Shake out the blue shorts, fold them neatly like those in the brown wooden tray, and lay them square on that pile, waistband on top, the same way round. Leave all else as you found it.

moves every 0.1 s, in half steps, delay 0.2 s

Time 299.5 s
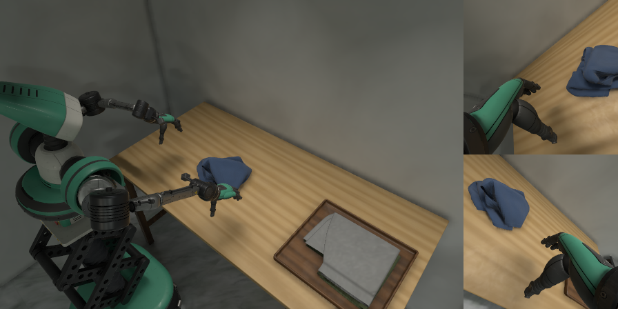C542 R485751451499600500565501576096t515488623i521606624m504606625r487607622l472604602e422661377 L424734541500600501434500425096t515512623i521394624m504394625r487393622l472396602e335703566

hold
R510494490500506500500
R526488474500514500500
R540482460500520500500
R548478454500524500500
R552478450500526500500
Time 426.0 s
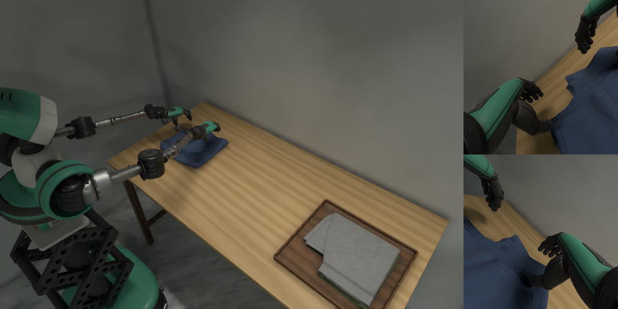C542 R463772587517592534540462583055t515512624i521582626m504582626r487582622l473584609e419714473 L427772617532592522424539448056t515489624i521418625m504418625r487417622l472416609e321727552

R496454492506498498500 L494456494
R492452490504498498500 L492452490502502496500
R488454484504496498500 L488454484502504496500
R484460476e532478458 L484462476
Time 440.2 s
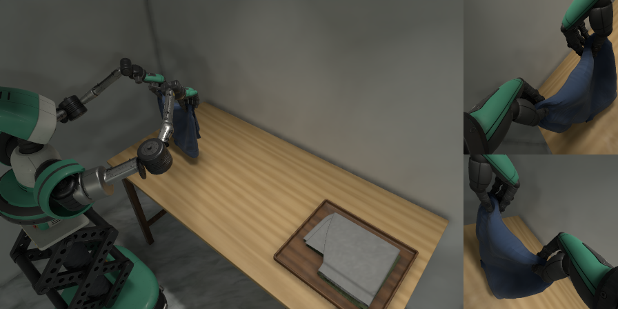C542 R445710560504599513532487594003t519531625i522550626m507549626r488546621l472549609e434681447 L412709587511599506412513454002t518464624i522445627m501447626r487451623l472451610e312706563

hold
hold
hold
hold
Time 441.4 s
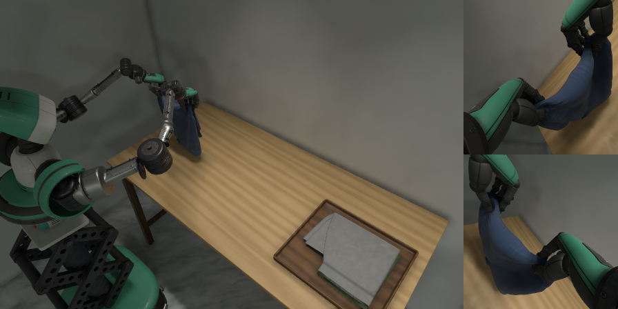C542 R445710560504599513532487594003t519531625i522550626m507549626r488546621l472549609e434681447 L412709587511599506412513454002t518464624i522445627m501447626r487451623l472451610e312706563

hold
hold
hold
hold
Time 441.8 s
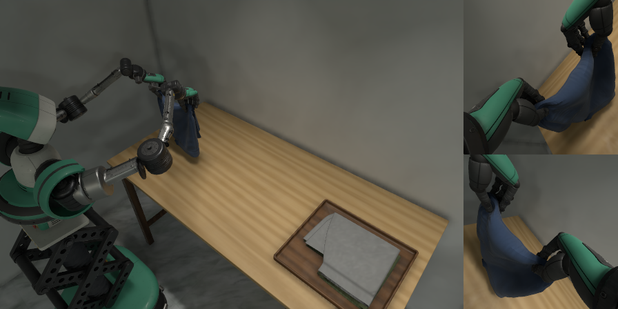C542 R445710560504599513532487594003t519531625i522550626m507549626r488546621l472549609e434681447 L412709587511599506412513454002t518464624i522445627m501447626r487451623l472451610e312706563

hold
hold
hold
hold
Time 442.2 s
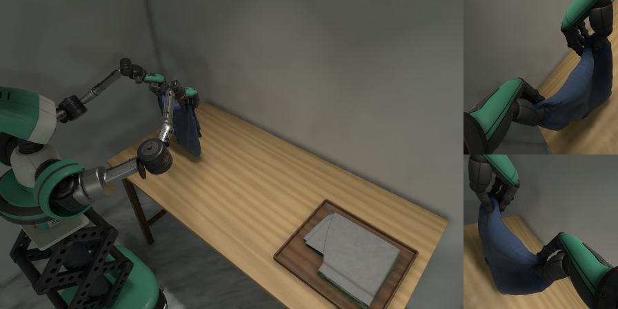C542 R445710560504599513532487594003t519531625i522550626m507549626r488546621l472549609e434681447 L412709587511599506412513454002t518464624i522445627m501447626r487451623l472451610e312706563

hold
hold
hold
hold
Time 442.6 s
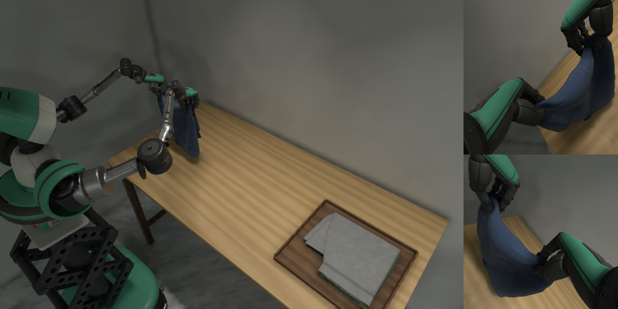C542 R445710560504599513532487594003t519531625i522550626m507549626r488546621l472549609e434681447 L412709587511599506412513454002t518464624i522445627m501447626r487451623l472451610e312706563

hold
hold
hold
hold
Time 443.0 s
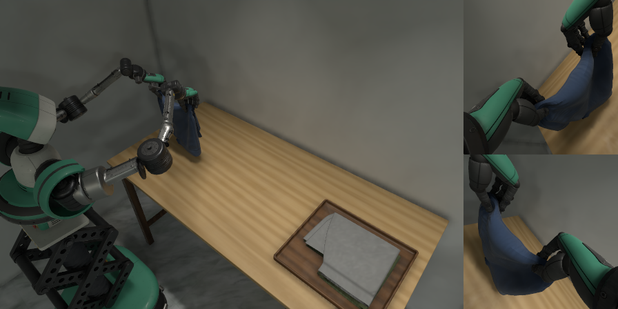C542 R445710560504599513532487594003t519531625i522550626m507549626r488546621l472549609e434681447 L412709587511599506412513454002t518464624i522445627m501447626r487451623l472451610e312706563

hold
hold
hold
R500488498 L500488498
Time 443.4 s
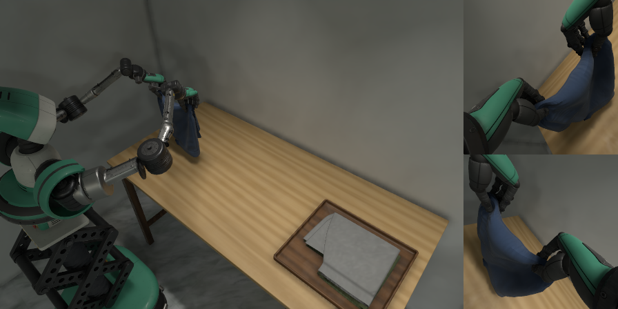C542 R445710560504599513532487594003t519531625i522550626m507549626r488546621l472549609e434681447 L412709587511599506412513454002t518464624i522445627m501447626r487451623l472451610e312706563

R500476498 L500476498
R498462500 L500462498
R498456500 L498458500
R500458500 L498458500
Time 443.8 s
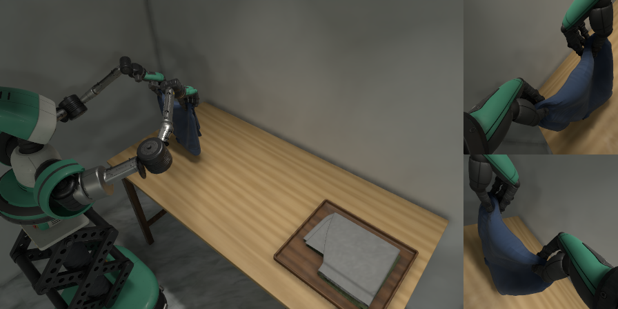C542 R445708560504599513532487594003t519531625i522550626m507549626r488546621l472549609e434680447 L413706587511599506412513454002t518464624i522445627m501447626r487451623l472451610e313705562

R500468498 L498468500
L500482498
R498492498
hold
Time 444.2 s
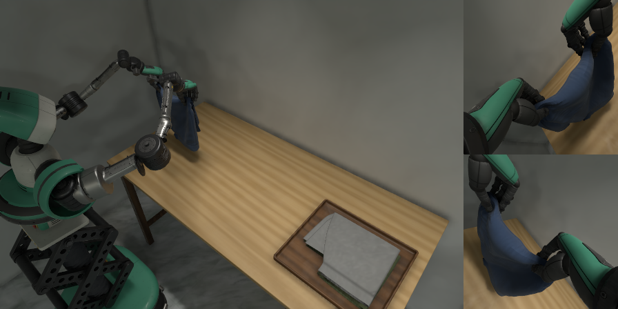C542 R445700560504599513532487594003t519531625i522550626m507549626r488546621l472549609e432678448 L412699587511599506412513454002t518464624i522445627m501447626r487451623l472451610e315700562

hold
hold
hold
R498496500 L500498500
hold
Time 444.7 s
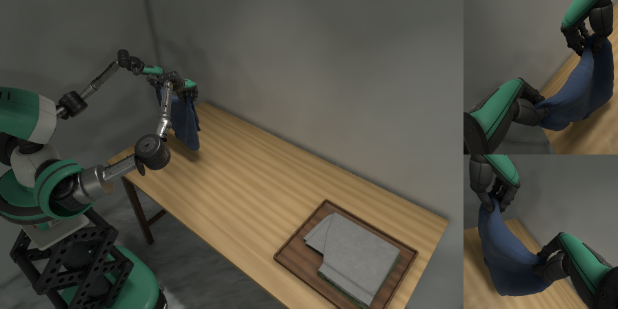C542 R445700560504599513532487594003t519531625i522550626m507549626r488546621l472549609e432678448 L413699587511599506412513454002t518464624i522445627m501447626r487451623l472451610e315700562

hold
hold
hold
B500498500
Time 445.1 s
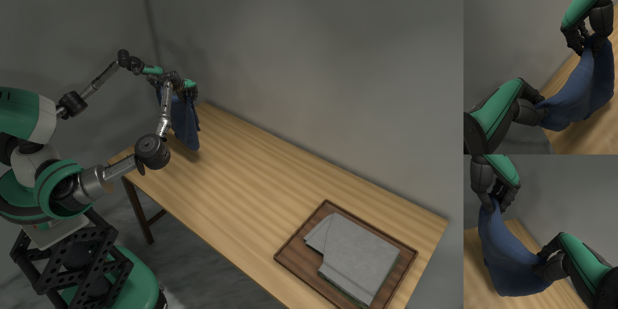C542 R445700560504599513532487594003t519531625i522550626m507549626r488546621l472549609e432678449 L413699587511599506412513454002t518464624i522445627m501447626r487451623l472451610e315700562

B500495500
B500490500
B500485500
B500480500
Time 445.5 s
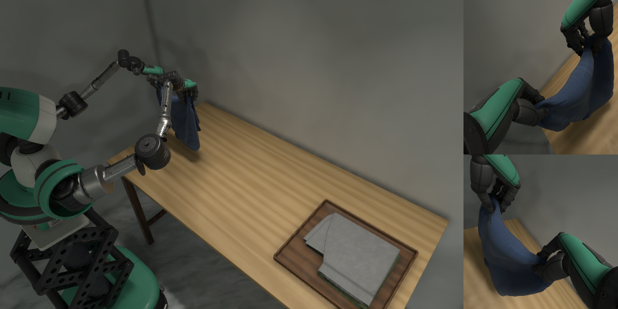C542 R446700559504599513532487594003t519531625i522550626m507549626r488546621l472549609e434678447 L414699586511599506412513454002t518464624i522445627m501447626r487451623l472451610e317700561

B500476500
B500472500
B500467500
B501463500
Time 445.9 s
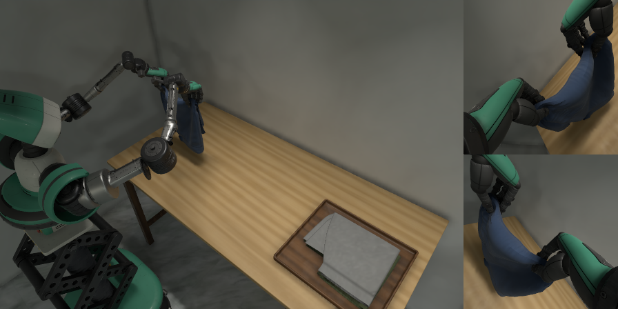C542 R452700554504599513532487594003t519531625i522550626m507549626r488546621l472549609e438678443 L420699581511599506412513454002t518464624i522445627m501447626r487451623l472451610e322700556

B501459500
B501455500
B500451500
L500498498 B500448500
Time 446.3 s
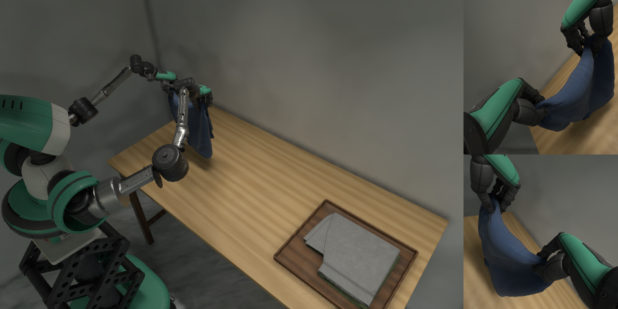C542 R464700544504599513532487594003t519531625i522550626m507549626r488546621l472549609e450678434 L431699571511599506412513454002t518464624i522445627m501447626r487451623l472451610e333700547

B500445499
B500442499
B501438500
B501436500
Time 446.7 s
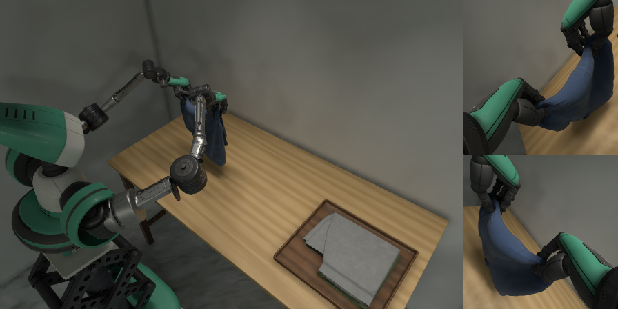C542 R482700528504599513532487594003t519531625i522550626m507549626r488546621l472549609e470678417 L450699555511599506412513454002t518464624i522445627m501447626r487451623l472451610e353700530

B501434500
B500432500
B500430500
B501428500
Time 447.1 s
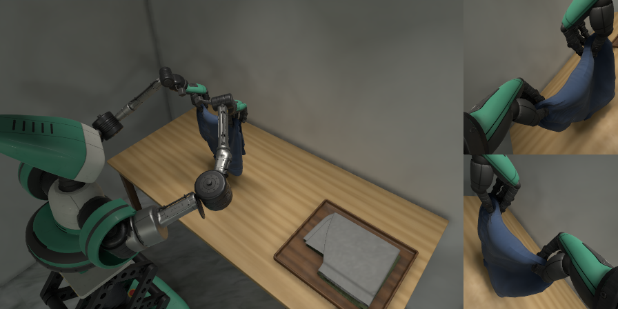C542 R500700513504599513532487594003t519531625i522550626m507549626r488546621l472549609e485678404 L468699541511599506412513454002t518464624i522445627m501447626r487451623l472451610e368700517

B501427499
B501426500
B500426500
B501426500
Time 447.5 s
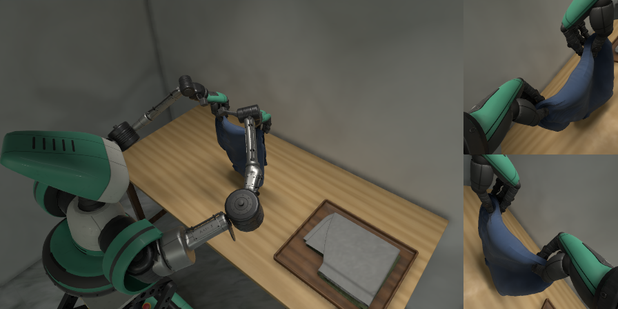C542 R525700492504599513532487594003t519531625i522550626m507549626r488546621l472549609e512678380 L493699519511599506412513454002t518464624i522445627m501447626r487451623l472451610e396700494

B500426499
B501427499
B500427500
B501428500
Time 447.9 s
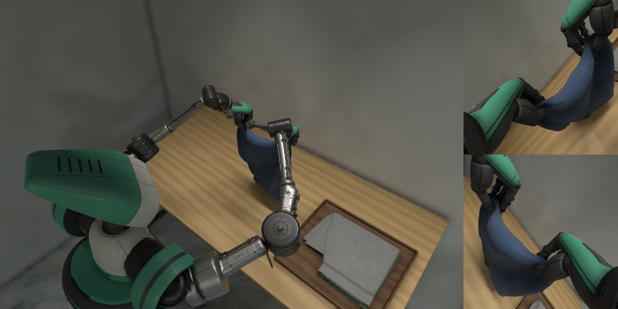C542 R548700472504599513532487594003t519531625i522550626m507549626r488546621l472549609e535678361 L516699500511599506412513454002t518464624i522445627m501447626r487451623l472451610e418700474

B500429500
B501431500
B501432500
B501434500
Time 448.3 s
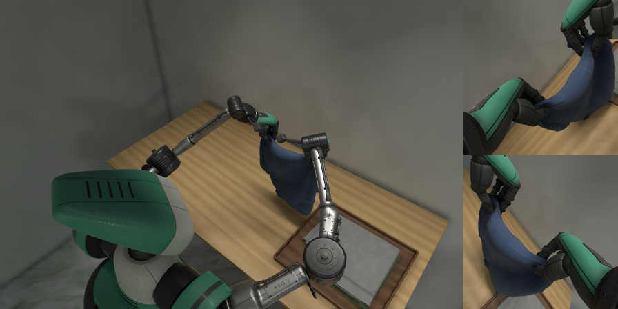C542 R570700453504599513532487594003t519531625i522550626m507549626r488546621l472549609e557678342 L538699481511599506412513454002t518464624i522445627m501447626r487451623l472451610e440700456

B500437500
B500440500
B500443499
B501446499
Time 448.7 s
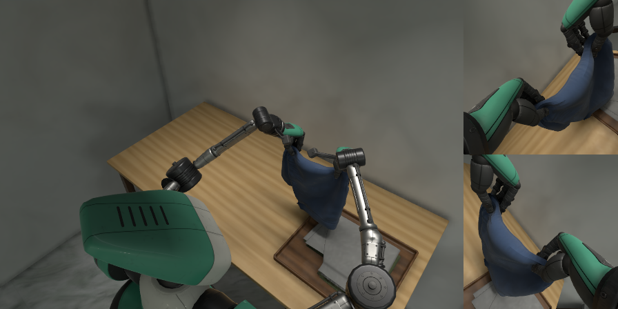C542 R589700437504599513532487594003t519531625i522550626m507549626r488546621l472549609e576678326 L557699464511599506412513454002t518464624i522445627m501447626r487451623l472451610e460700439

B501449500
B501453500
B500457500
B500461500
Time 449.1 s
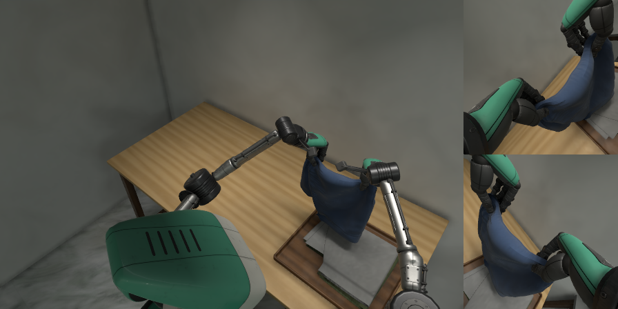C542 R603700425504599513532487594003t519531625i522550626m507549626r488546621l472549609e588678315 L571699452511599506412513454002t518464624i522445627m501447626r487451623l472451610e472700429

B500464500
L496498500 B500469500
B500473500
B500478500
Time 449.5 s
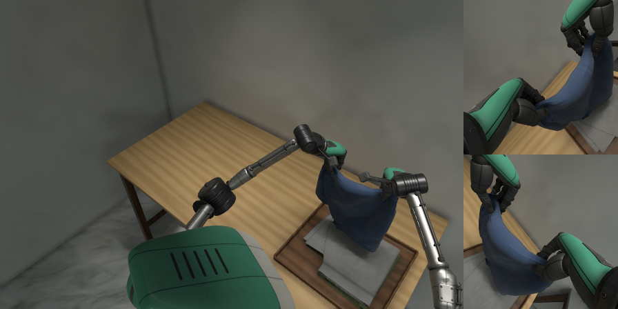C542 R615700414504599513532487594003t519531625i522550626m507549626r488546621l472549609e601678304 L583699442511599506412513454002t518464624i522445627m501447626r487451623l472451610e484700418

B500482500
B500488500
B501492500
hold
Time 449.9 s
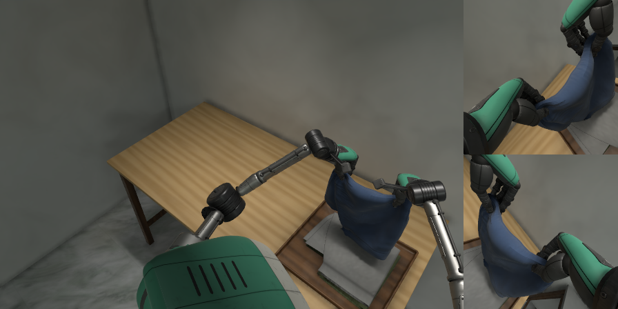C542 R622700409504599513532487594003t519531625i522550626m507549626r488546621l472549609e608678298 L590699436511599506412513454002t518464624i522445627m501447626r487451623l472451610e492700412

hold
hold
hold
hold
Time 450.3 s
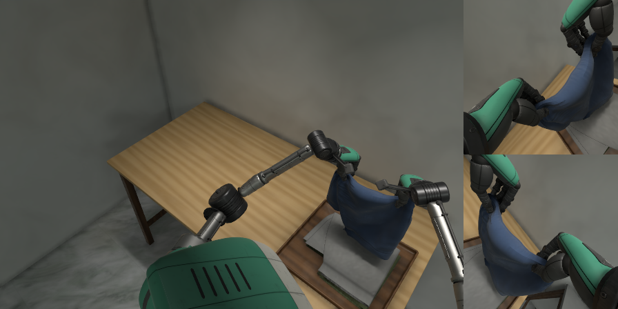C542 R623700408504599513532487594003t519531625i522550626m507549626r488546621l472549609e610678297 L591699436511599506412513454002t518464624i522445627m501447626r487451623l472451610e493700411

hold
hold
hold
hold
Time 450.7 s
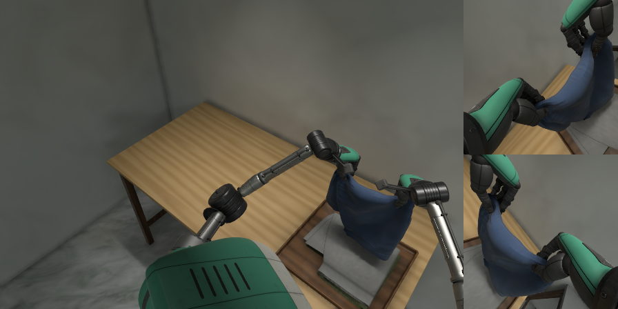C542 R623700408504599513532487594003t519531625i522550626m507549626r488546621l472549609e610678297 L591699436511599506412513454002t518464624i522445627m501447626r487451623l472451610e493700411

hold
hold
hold
hold
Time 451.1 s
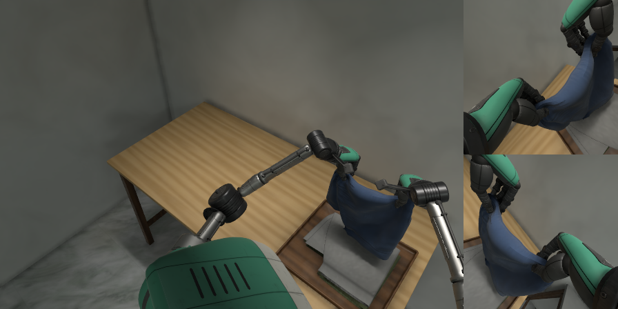C542 R623700408504599513532487594003t519531625i522550626m507549626r488546621l472549609e610678297 L591699436511599506412513454002t518464624i522445627m501447626r487451623l472451610e493700411

hold
hold
hold
hold
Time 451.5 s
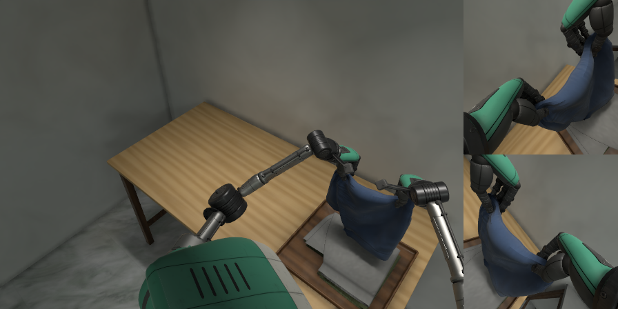C542 R623700408504599513532487594003t519531625i522550626m507549626r488546621l472549609e610678297 L591699436511599506412513454002t518464624i522445627m501447626r487451623l472451610e493700411

R488498486 L488498486
R476498472 L478498474
R470498464 L472500466500502500500
R470498464500502500500 L470500466
R472502466 L472500468
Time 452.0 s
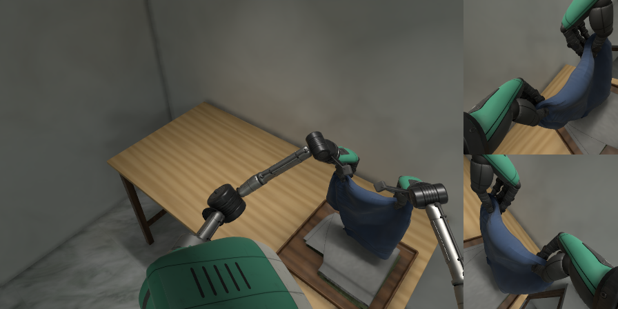C542 R620700405504599513532487594003t519531625i522550626m507549626r488546621l472549609e611678293 L588699433511599506412513454002t518464624i522445627m501447626r487451623l472451610e490702412

R472504466 L472502470500500500500
R472504468 L474502470500502500500
R472502468 L474502468
R472502468500502500500e504496470 L474502468
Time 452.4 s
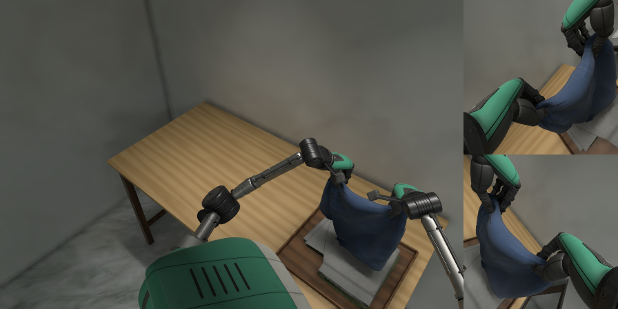C542 R615701399504599513533486593003t519531625i522550626m507549626r488546621l472549609e612678288 L583699427512599506412513455002t518464624i522445627m501447626r487451623l472451610e487705413

R472502466e502492472 L474504470
R474502468 L474504470500502500500
R474506468 L474506470
R472504470 L474502470e476506504
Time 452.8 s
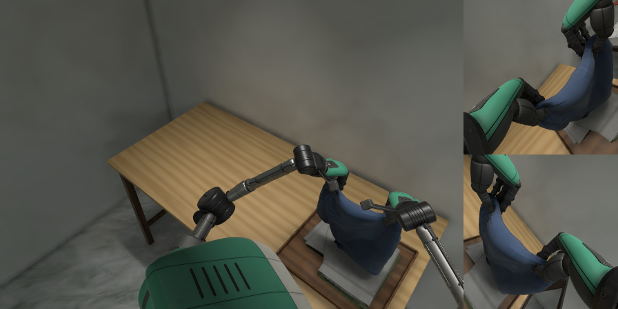C542 R609702393505599513534486593003t519531625i522550626m507549626r488546621l472549609e613678282 L578700421512599506411514456002t518464624i522445627m501447626r487451623l472451610e483707414

R472506468 L472506468
R470506466 L470506466
R470510466 L470508466
R472510468 L472510466
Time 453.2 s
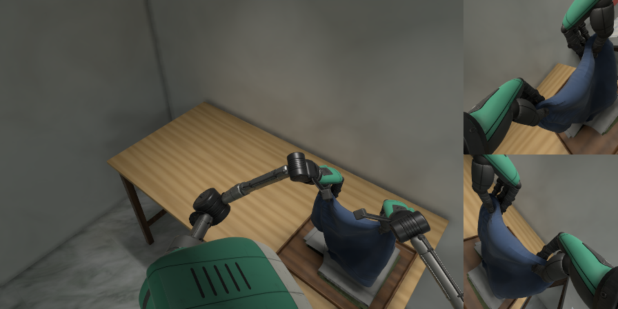C542 R604703387505599513534486593003t519531625i522550626m507549626r488546621l472549609e614678276 L573702415512599507411514457002t518463624i522445627m501447626r487451623l472451610e479710415

R472512468 L472512468
R474512470 L474512470
R474512472 L474512474
R480512478 L478512476500500500500
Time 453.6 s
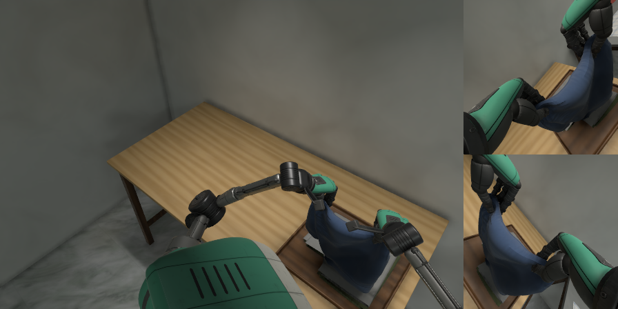C542 R597706379504599513534486593003t519531625i522550626m507549626r488546621l472549609e614680270 L566704408512599506411514457002t518463624i522445627m501447626r487451623l472451610e474713416

R482514482 L482514480
R486514486 L486514486
R488514486 L490514488
R490514488 L490516490
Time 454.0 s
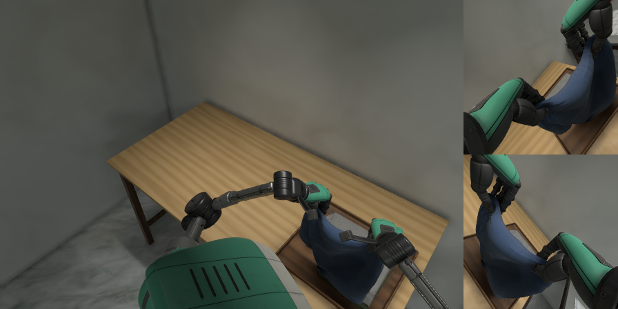C542 R593709375504599513534486593003t519531625i522550626m507549626r488546621l472549609e614681267 L562707403513599507411514457002t518463624i522445627m501447626r487451623l472451610e471715416

R492516490 L492518490
R492518494 L492516492
R494518496 L494516494
L496510498
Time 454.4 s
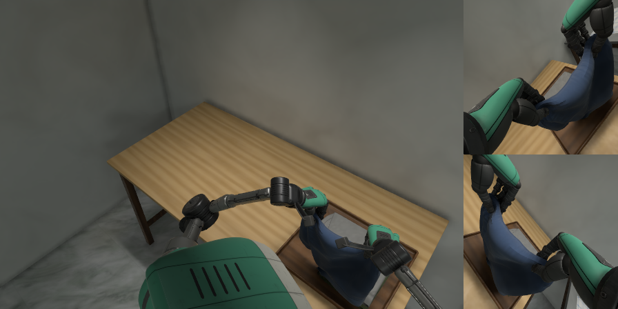C542 R591712373504599513534486593003t519531625i522550626m507549626r488546621l472549609e615682266 L560711401512599506411514457002t518463624i522445627m501447626r487451623l472451610e469717415

hold
R500498498
hold
hold
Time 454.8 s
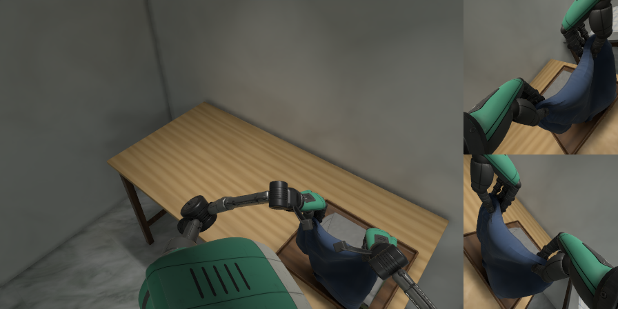C542 R591714373504599513534486593003t519531625i522550626m507549626r488546621l472549609e615683266 L560713401512599506411514457002t518463624i522445627m501447626r487451623l472451610e468718415

R498498500500500498500
hold
hold
hold
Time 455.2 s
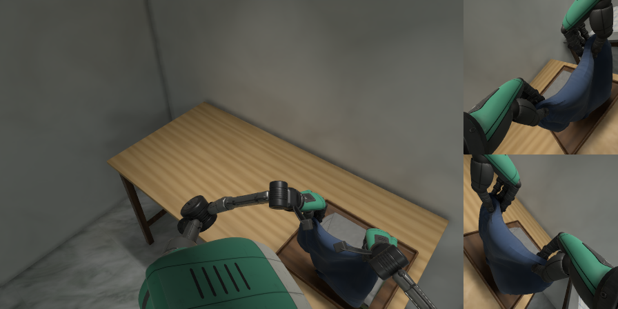C542 R591714373505599513534486593003t519531625i522550626m507549626r488546621l472549609e615683266 L560713401512599506411514457002t518464624i522445627m501447626r487451623l472451610e468718415

hold
hold
hold
hold
